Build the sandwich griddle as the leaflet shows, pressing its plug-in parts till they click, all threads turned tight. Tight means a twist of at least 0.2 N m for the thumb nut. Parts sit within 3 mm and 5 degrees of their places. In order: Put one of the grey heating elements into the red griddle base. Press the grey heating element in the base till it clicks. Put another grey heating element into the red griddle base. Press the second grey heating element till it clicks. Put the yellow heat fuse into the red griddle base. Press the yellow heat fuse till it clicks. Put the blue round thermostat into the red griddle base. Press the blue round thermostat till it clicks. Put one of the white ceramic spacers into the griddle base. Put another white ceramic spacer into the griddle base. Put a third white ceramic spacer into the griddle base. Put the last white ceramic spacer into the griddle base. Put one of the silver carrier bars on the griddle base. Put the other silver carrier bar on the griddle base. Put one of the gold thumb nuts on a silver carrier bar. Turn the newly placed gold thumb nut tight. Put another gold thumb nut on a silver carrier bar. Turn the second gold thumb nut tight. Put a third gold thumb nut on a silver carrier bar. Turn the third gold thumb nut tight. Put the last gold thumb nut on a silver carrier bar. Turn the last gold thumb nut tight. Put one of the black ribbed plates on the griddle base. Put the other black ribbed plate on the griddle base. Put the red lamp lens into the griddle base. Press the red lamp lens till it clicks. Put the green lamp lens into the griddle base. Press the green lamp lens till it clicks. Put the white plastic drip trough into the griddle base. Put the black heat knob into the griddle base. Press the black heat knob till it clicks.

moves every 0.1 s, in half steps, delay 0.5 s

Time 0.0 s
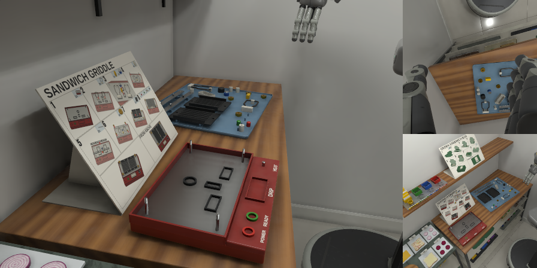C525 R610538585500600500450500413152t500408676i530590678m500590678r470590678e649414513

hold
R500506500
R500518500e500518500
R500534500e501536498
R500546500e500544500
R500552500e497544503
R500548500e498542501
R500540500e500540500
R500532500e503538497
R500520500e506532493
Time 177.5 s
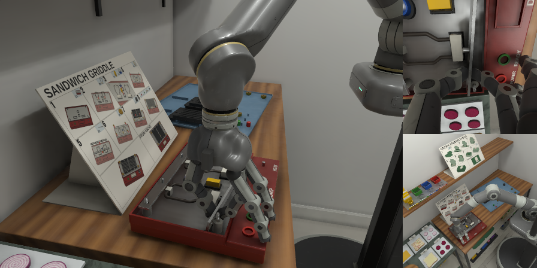C525 R511595371503600499593497463000t500486675i530595677m500508677r470597676e569470427

R484482512493510502500
R478490513496514501500
R476498512498514499500
R479504509502508499500
R487508503504504499500
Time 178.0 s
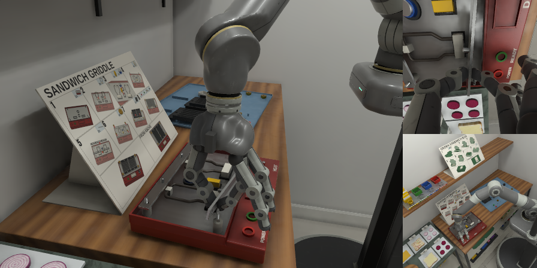C525 R511589372499600491592498462000t500486675i530594676m500508677r470596676e571463434

R496510499504502499500
R499508498504502499500
R500506500502500499500
hold
hold
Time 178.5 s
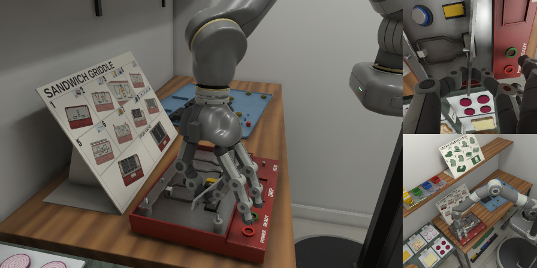C525 R505589375498600490588497453000t500486675i530594676m500508677r470596676e570465434

hold
Rt500509497m500488495
Rt500499500m500499500
Rt500499500m500501500
Rt500498500m500502500
Rt500497499m500503499
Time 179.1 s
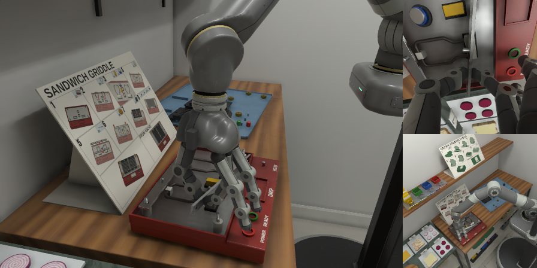C525 R505590375499600492588497453000t500486675i530594676m500508677r470596676e569466433

Rt500493500i500509496m500509500r500508496
Rt500493500i500517491r500517490
Rt500496501i500517490r500516490
Ri500516489m500503500r500515490
Ri500514490r500513490
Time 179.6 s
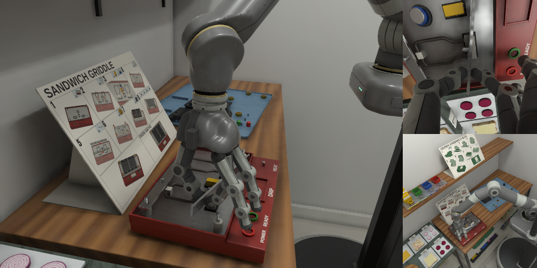C525 R505590375499600492588497453005t500483676i530594676m500511677r470596676e569466433

R500494500i500510492m500501500r500510492e506496493
R500482500i500506495
R502470501i500503497r500503497
R502462507
R509468519501500502500
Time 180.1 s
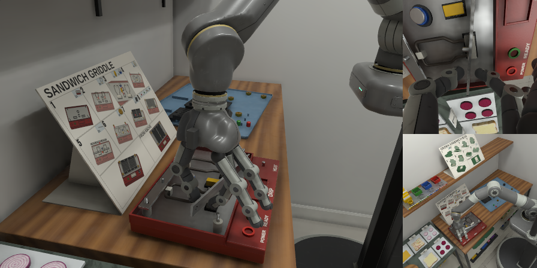C525 R505590375499600492588497453019t500477676i530618663m500520678r470618662e569466433

R523482539502502507500i500501499
R535494555503502511500
R541498565503502511500
R542500567503502511500
R539502564503502511500
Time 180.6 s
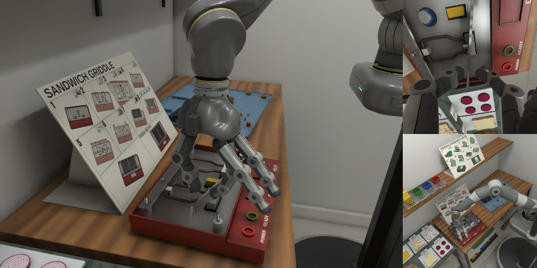C525 R506583376498600493588498453019t500477676i530624657m500520678r470624657e573461434

R533502554504500509500
R523500537503500505500
R513500520503500503500
hold
hold
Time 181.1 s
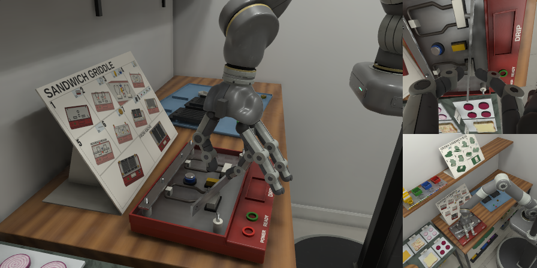C525 R517582395486599495587510451019t500477676i530625657m500520678r470624657e584447441

hold
hold
hold
Rt500499500
Rt500490503i500495504m500510503r500496504
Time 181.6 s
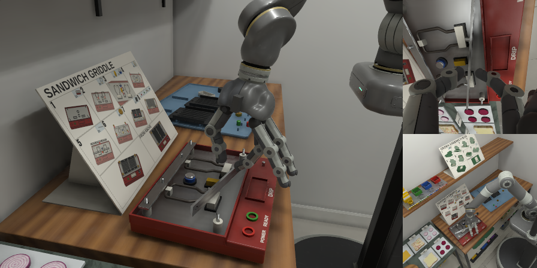C525 R519582399484599497587513452019t500477676i530625657m500520678r470624657e587444442

Rt500467507i500485512m500532507r500485512
Rt500445504i500474518m500549504r500474518
Rt500445498i500472517m500555497r500473516
Rt500457493m500540494r500480510
Rt500476493
Ri500496501
Rt500496498m500503499
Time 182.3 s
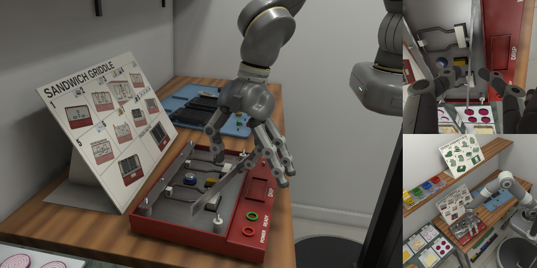C525 R519582399484599497587513452059t500459682i530615664m500541684r470615665e587444442

Rt500503499i500495500m500497499r500495500
R498500499t500511499i500488500m500489499r500488500
R498502499499500498500i500488500m500489499r500488500
R499502498t500509499i500489500m500489500r500489500
R497502497t500508500i500489500m500489500r500489500
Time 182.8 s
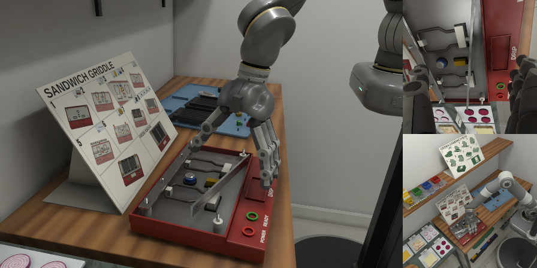C525 R519582399484599497587513452152t500408677i530590678m500590679r470591678e587444442

R497502497498500499500t500507500i500489500m500488500r500489500
R497504497499500498500t500507500i500489500m500489500r500489500
R497504497t500507500i500489500m500488500r500489500
R497504497499500498500t500508500i500489500m500488500r500489500
R499502498t500508499i500488500m500488500r500489500
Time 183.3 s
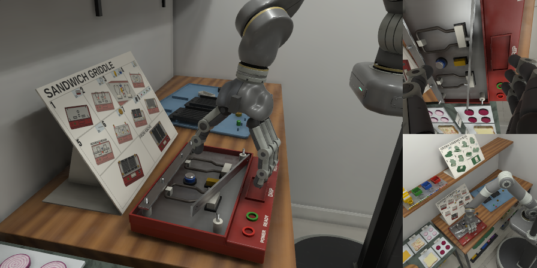C525 R519583398485599496587512452131t500420676i530575678m500575678r470575678e586445442

R499502498t500509499i500488500m500488500r500488500
R497502497499500498500t500510500i500488500m500488500r500488500
R497502497t500510500i500488500m500488500r500488500
R497502497t500511500i500488500m500488500r500488500
R499504498499498498500t500511500i500488500m500488500r500488500
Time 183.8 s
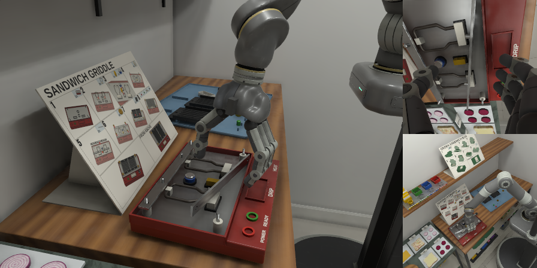C525 R518584397487599495587509451099t500432676i530556678m500555678r470556678e584446443

R499504498t500511500i500488500m500488500r500488500
R496504499t500512500i500487500m500488500r500487500
R497502497t500512500i500487500m500488500r500487500
R499500498499500498500t500512500i500488500m500489500r500488500
Rt500512500i500494500m500494500r500494500
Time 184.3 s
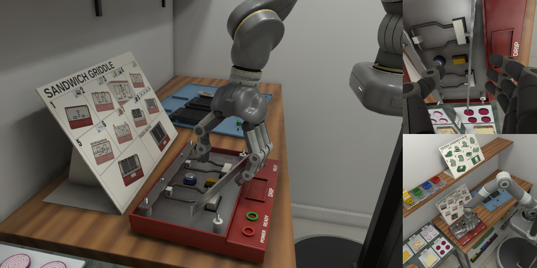C525 R517584396488599495587508452070t500445676i530539678m500538678r470540678e583448443

Rt500513500i500496500m500496500r500496500
Rt500513500
R501500498t500513500
Rt500504499i500497499m500497499r500497499
Rt500503500i500500499m500499500r500499500
